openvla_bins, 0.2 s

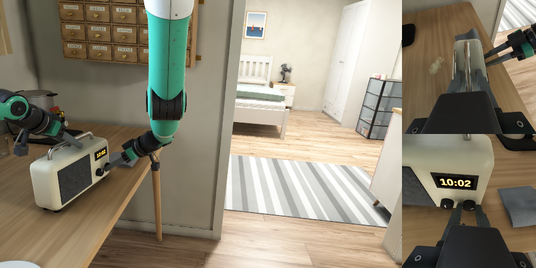R -319 114 922, -80 46 38, 28 -27 92, 27. L -397 30 813, 17 40 90, 96 15 -24, 29. Base. Camera 494, 6 -94 -33

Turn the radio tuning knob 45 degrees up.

128 128 128 128 128 128 133 128 128 128 128 128 128 97 128 128 128
